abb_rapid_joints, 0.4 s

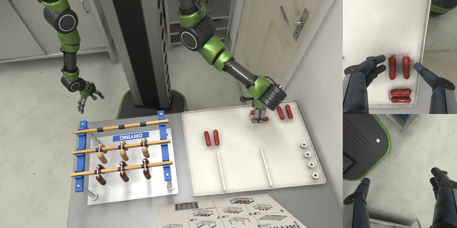R joints 38 -4 28 -2 -54 -2, 145 -272 588, 14 -10 -99, 81 -57 17, 126, tips 0 -75 146, 12 74 147, -12 74 147. L joints 60 12 65 -31 -102 -51, 233 590 826, 0 0 -100, -99 -14 0, 60, tips 0 39 146, 12 -38 147, -12 -38 146. Torso joints 782. Base. Camera 845 383 1820, -48 -13 -87, -16 98 -6
T_ROB_R: MoveAbsJ [37.8,-4.3,28.4,-1.6,-54.3,-1.5], vmax, fine, tool0;
T_ROB_R: g_MoveTo 126.1;
T_ROB_R: Set_thumb [0.0,-74.9,145.6];
T_ROB_R: Set_index [11.5,73.7,146.7];
T_ROB_R: Set_middle [-11.5,73.7,146.7];
T_ROB_L: MoveAbsJ [59.5,11.8,65.0,-31.1,-102.2,-51.3], vmax, fine, tool0;
T_ROB_L: g_MoveTo 60.2;
T_ROB_L: Set_thumb [0.0,39.2,145.6];
T_ROB_L: Set_index [11.5,-38.4,147.0];
T_ROB_L: Set_middle [-11.5,-37.7,146.3];
Set_torso [782.1];
Set_base [0.0,0.0,0.0];

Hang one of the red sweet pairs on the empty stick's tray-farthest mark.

T_ROB_R: Set_thumb [0.0,-74.8,145.6];
T_ROB_R: Set_index [11.5,73.6,146.8];
T_ROB_R: Set_middle [-11.5,73.6,146.8];
T_ROB_L: MoveAbsJ [59.2,12.0,63.7,-32.0,-100.0,-52.8], vmax, fine, tool0;
T_ROB_L: g_MoveTo 60.0;
T_ROB_L: Set_thumb [0.0,38.9,145.7];
T_ROB_L: Set_index [11.5,-38.5,147.0];
T_ROB_L: Set_middle [-11.5,-37.6,146.4];
Set_base [0.0,0.1,0.0];
